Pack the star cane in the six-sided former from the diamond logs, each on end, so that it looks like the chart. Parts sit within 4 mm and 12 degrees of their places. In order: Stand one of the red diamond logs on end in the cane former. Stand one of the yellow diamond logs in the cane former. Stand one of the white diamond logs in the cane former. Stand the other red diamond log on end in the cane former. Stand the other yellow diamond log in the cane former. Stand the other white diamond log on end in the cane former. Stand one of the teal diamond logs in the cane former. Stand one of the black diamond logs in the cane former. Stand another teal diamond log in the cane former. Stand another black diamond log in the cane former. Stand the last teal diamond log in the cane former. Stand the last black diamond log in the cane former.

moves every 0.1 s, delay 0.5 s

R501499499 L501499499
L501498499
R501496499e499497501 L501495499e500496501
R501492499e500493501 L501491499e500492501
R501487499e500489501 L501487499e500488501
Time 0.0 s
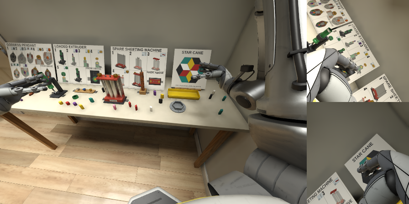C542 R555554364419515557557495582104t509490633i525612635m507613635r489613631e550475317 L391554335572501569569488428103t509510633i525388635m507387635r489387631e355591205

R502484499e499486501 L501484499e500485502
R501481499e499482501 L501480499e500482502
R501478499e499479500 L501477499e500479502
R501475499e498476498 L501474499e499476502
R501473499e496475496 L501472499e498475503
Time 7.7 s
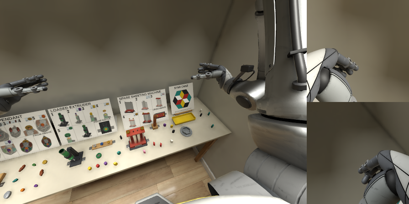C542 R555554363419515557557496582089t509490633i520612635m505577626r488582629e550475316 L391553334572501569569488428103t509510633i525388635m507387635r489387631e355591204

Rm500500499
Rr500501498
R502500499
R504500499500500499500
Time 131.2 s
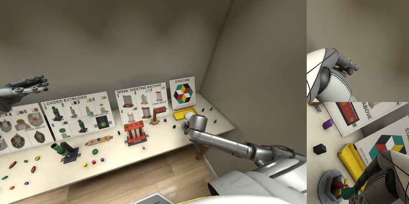C542 R572656362546588515468500595001t517539634i518564635m507549568r489546560e630609280 L391554335572501569569488428103t509510633i525388635m507387635r489387631e354591205

hold
R499500499
hold
hold
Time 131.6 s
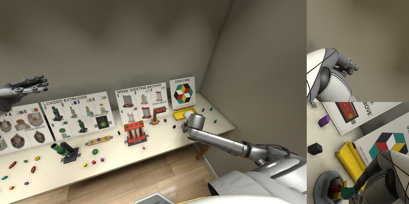C542 R572658365546588515470500595001t517539634i518564635m507549568r489546560e628611281 L391554335572501569569488428103t509510633i525388635m507387635r489387631e355591205

R500499499
hold
R500500499
R500503499501501500500
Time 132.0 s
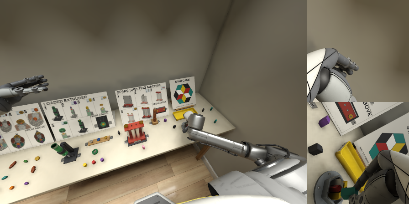C542 R571659365546588515470500595001t517539634i518564635m507549568r489546560e627611281 L391554335572501569569488428103t509510633i525388635m507387635r489387631e355591205

R500506498502502501500
R501507498
R501507499502501500500
R501508499
R501508499e499501500
R501508499500499500500
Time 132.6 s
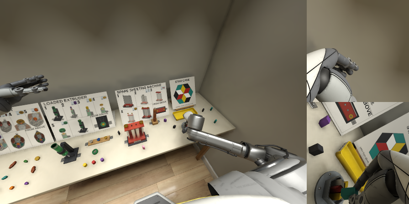C542 R571660365546588515471499596001t517539634i518564635m507549568r489546560e627612281 L391554335572501569569488428103t509510633i525388635m507387635r489387631e355591205

R501507500
R500507500
R500506499
R500505499
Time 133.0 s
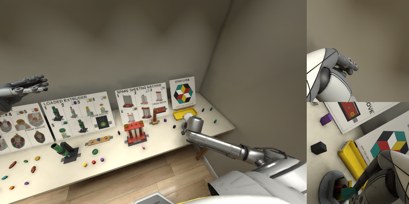C542 R571663365546587516472497596001t517539634i518564635m507549568r489546560e626614279 L391554335572501569569488428103t509510633i525388635m507387635r489387631e355591205

R501505499
hold
hold
hold
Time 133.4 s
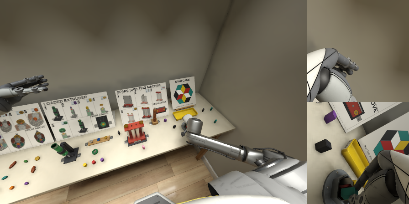C542 R571667365546587517471497596001t517539634i518564635m507549568r489546560e625615279 L391554335572501569569488428103t509510633i525388635m507387635r489387631e355591205

Rt500505498i500495498
Rt500499500i500499500
Ri500501500
hold
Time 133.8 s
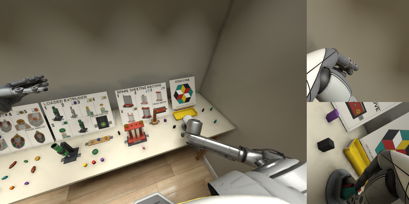C542 R571668365546587517471497596001t517539634i518564635m507549568r489546560e625616278 L391554335572501569569488428103t509510633i525388635m507387635r489387631e355591205

Rt500500499i500501500
Rt500499500i500502500
Rt500497500i500504500
Ri500504500
Ri500504500
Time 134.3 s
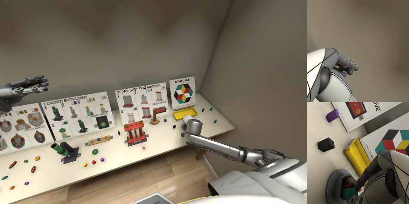C542 R571668365546587517471497596003t516537634i517564635m507549568r489546560e625616278 L391554335572501569569488428103t509510633i525388635m507387635r489387631e355591205

hold
R500498499
R500494499
R501488500t500499500i500499500m500499502r500499502
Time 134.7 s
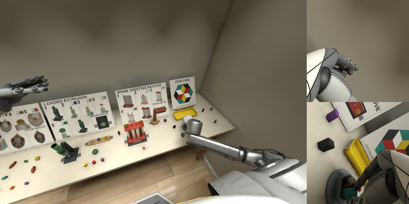C542 R572668365546587517471497596006t516536634i517566635m507549568r489546560e625616278 L391554335572501569569488428103t509510633i525388635m507387635r489387631e355591205

R502484501i499498500m500499506r500499506
R509483508500499500500t500499500m500500506r500498508
R520486520499498500500m500500505r500498507
R530490530499498499500t500499500m500501504r500499505
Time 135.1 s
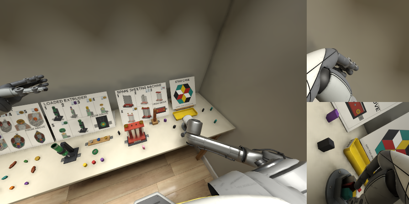C542 R571668365546587517471497596009t516534634i517570635m507549568r489546560e625616278 L391554335572501569569488428103t509510633i525388635m507387635r489387631e355591205

R535493535500498499500m500500502e512476513
R537495537500497499500m499500502
R537497537m499500502r500500501
R537499536500498500500m500500502
